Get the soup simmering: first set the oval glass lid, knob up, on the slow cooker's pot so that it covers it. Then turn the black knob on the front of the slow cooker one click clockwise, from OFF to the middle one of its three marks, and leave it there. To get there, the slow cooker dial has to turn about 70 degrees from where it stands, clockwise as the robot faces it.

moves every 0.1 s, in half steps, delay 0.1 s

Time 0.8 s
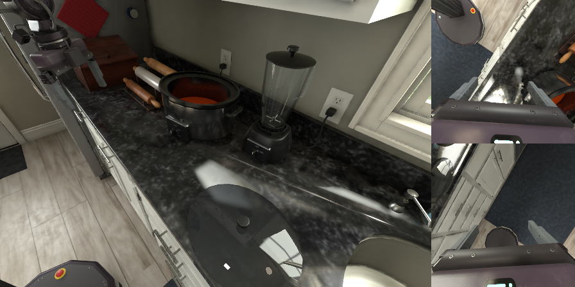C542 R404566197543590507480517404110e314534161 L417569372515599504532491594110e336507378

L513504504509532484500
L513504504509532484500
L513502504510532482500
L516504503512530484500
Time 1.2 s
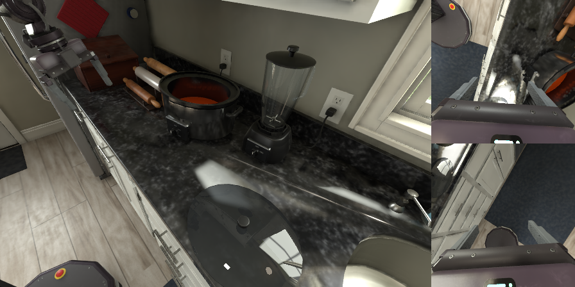C542 R404566197543590507480517404110e314534161 L419569374529596505553479582110e330513382

L516504503512530484500e452542508
L517504502510532482500
L517506502510532482500
L517506502509530484500e466564526
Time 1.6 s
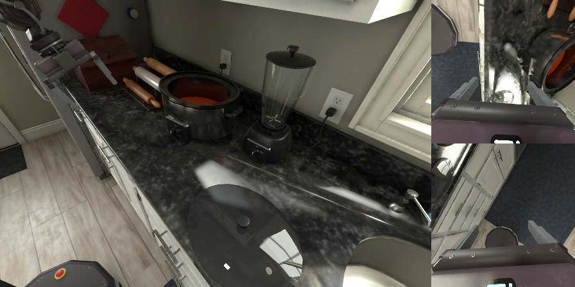C542 R404566197543590507480517404110e314534161 L422570375543590504567465566110e324520384

L517508502511530485500e472568528
R504504498 L520508502512530484500
L523508499510530482500
L521510497510530482500e462556503
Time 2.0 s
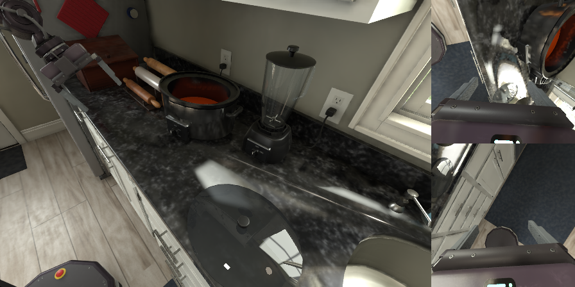C542 R404566197542590507480517404110e314534161 L426572376555584499575452545110e321531390

L524512497513530482500e472564510
L527512497513530482500e475562507
L531516496512530484500
L534518495513530482500
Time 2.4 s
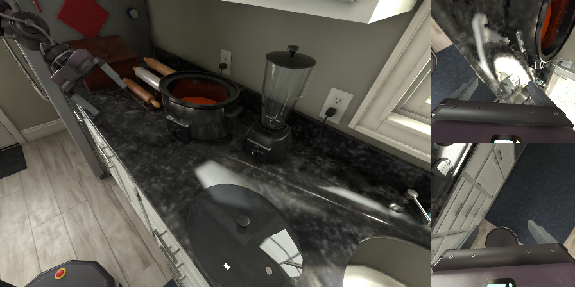C542 R404566197543590507480517404110e314534161 L430574376565576492575438523110e319542394

L538520491513528482500
L542522486513528482500
L549526482515530484500
L555530477516528485500
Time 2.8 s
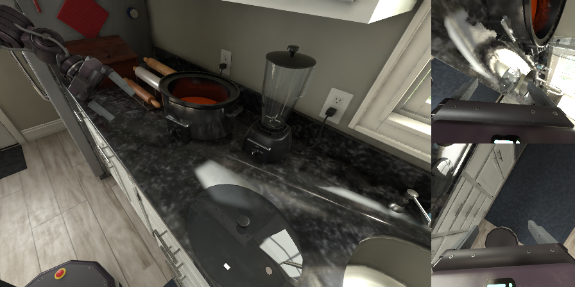C542 R404566197543590507480517404110e314534161 L438579374572568483569427499110e319547396

L562536470519528485500
L570538461520528486500
L577538451523524489500
L581538443525524490500
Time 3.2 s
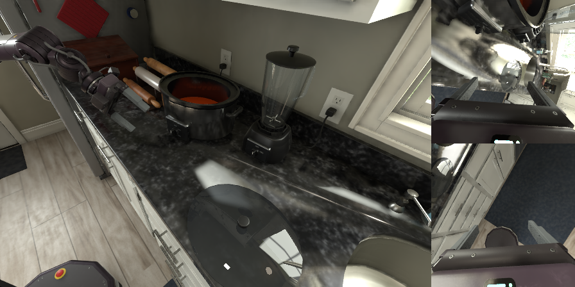C542 R404566197543590507480517404110e314534161 L452586367575562477557422475110e329549401

L582536439528522493500
L580534435529522494500
L577530432531520496500
L574526432531520496500
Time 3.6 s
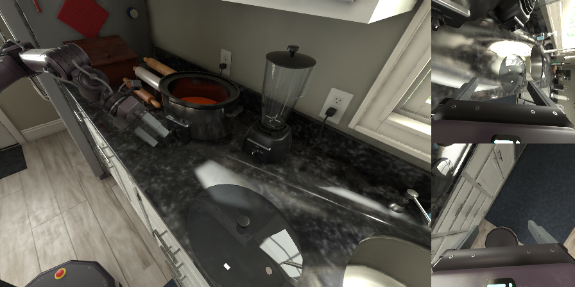C542 R404566197543590507480517404110e314534161 L469594354574563477546427449110e355557407

L569524433531520496500e594546485
L564520434532518497500
L562516434531518498500
L559518435530518500500
